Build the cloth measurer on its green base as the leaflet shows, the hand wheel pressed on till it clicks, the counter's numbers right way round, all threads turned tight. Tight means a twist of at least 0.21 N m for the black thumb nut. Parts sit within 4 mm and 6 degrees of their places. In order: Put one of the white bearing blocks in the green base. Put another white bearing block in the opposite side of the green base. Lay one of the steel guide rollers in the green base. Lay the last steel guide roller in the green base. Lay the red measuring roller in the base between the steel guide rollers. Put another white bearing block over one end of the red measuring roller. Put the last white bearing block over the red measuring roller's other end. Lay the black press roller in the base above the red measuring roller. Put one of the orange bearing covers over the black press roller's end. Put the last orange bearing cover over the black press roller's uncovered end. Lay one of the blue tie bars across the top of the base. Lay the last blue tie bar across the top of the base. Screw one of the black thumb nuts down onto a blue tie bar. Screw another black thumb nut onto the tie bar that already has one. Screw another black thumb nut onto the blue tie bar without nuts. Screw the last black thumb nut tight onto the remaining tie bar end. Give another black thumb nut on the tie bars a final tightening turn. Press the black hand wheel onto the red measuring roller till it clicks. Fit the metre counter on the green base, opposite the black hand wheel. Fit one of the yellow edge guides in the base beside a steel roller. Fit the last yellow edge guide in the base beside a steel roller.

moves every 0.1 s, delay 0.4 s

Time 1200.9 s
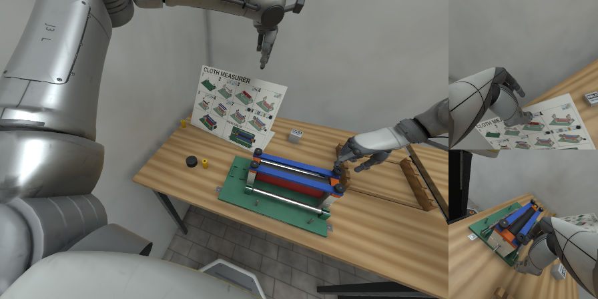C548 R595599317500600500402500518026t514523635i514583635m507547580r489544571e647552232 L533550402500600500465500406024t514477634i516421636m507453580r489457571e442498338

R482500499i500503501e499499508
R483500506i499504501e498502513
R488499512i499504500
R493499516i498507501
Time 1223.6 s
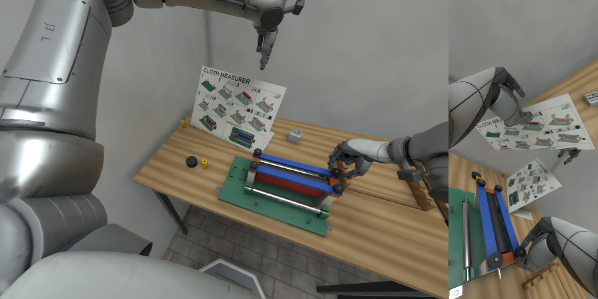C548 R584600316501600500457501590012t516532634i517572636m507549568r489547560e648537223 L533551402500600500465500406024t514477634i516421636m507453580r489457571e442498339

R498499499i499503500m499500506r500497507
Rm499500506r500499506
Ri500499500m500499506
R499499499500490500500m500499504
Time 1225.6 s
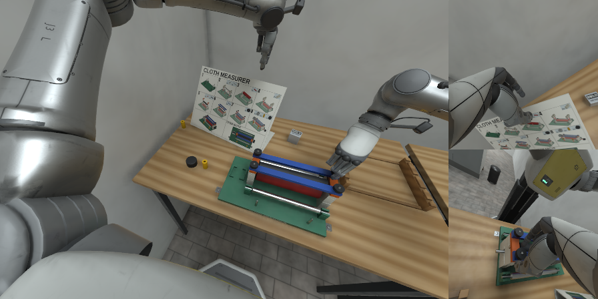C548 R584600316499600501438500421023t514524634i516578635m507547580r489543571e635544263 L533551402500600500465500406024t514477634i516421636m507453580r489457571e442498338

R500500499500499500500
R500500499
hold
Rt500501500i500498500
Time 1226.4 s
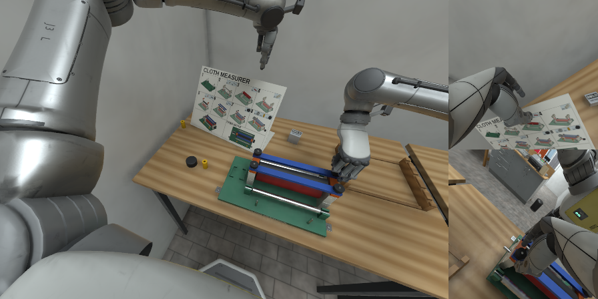C548 R584600316499600500481500402023t514524634i516578635m507547580r489543571e631537270 L533551402500600500465500406024t514477634i516421636m507453580r489457571e442498338

Ri500495500
Rt500503500i500495500
Rt501505500i500497500
Rt501505500i500500499
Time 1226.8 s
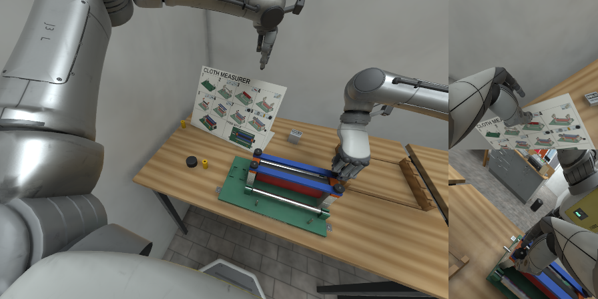C548 R584600316499600500481500402016t515528634i516573635m507547580r489543571e631537270 L533551402500600500465500406024t514477634i516421636m507453580r489457571e442498338

Rt501511497i502488496r500500499
Rt503526490i505473489m500500497r500500497
Rt505539481i508460480
R500499498500504499500t505540481i507460479m500500496r500500497
R500499498500518499500t505539481m500500497r500500497e504497494
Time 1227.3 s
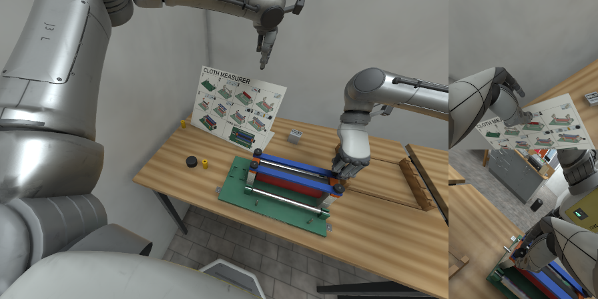C548 R584600316499600500481500402011t515531635i516570635m507547580r489543571e631537270 L533551402500600500465500406024t514477634i516421636m507453580r489457571e442498338

R499499499500531500500t505540481m500500497r500500497
R500499499500537500500t505539481i508461480m500500497r500500497
R500498499501537500500t505539481m500500497r500501497e513497478
R500499499501537500500t505539481m500500497r500501497
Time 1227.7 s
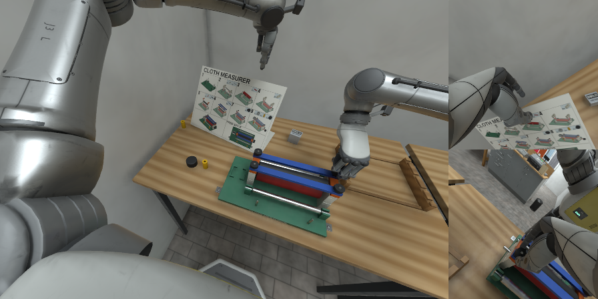C548 R584600316500600500475500403009t516533634i517568635m507547576r489544567e632537268 L533551402500600500465500406024t514477634i516421636m507453580r489457571e442497338

R500499499501537501500t505539481m500500497r500501497
R500498499500537501500t504538481i508460479m500500497r500501498e513495471
R500498499500537500500t504538481m500501497
R499499499501537500500t504538481r500502499
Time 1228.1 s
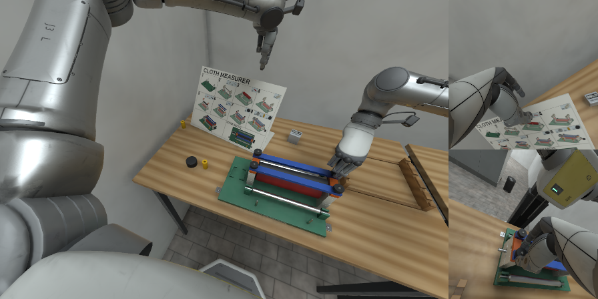C548 R584600316501600500429501430008t516534634i516569635m507547572r489544563e637535259 L533551402500600500465500406024t514477634i516421636m507453580r489457571e442498338

R500498499501532500500t504538482e508491473
R500498499501518500500t505538482
R500498499501506500500t504538482
R500498499t505538481
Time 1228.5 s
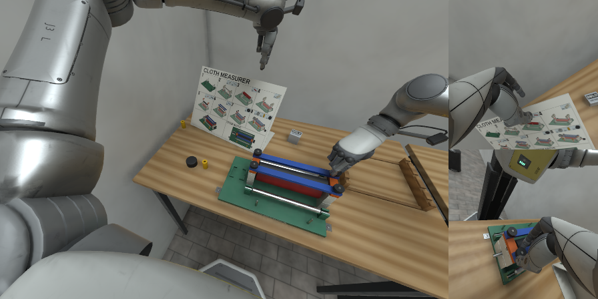C548 R584600316501600500402501478009t516534633i517569635m507548568r489545561e643533245 L533551402500600500465500406024t514477634i516421636m507453580r489457571e442498338

Rt505538482
R500498499500503500500t505538482
R500498499500514500500t505538482
R500498499501523499500t504538482
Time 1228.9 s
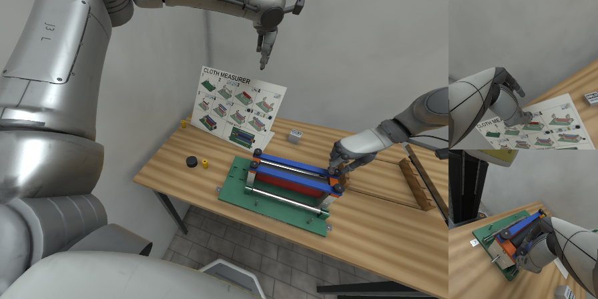C548 R584600316500600500400500501009t516534633i517569635m507548568r489547560e644531241 L533551402500600500465500406024t514477634i516421636m507453580r489457571e442498338

R500499499501527499500t504538482
R500499499500524499500t504538482
R500498499500514500500t504538482
Rt504538482
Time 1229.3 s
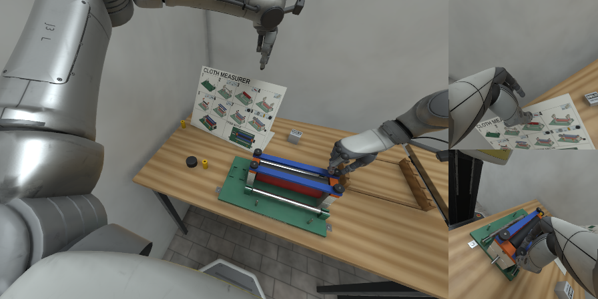C548 R584600316500600500401500515009t516534633i517569635m507548568r489547560e645529236 L533551402500600500465500406024t514477634i516421636m507453580r489457571e442498338

Rt504538482
Rt504538482
R500498499501503499500t504538482
R500499499500512499500t504538482e499494497
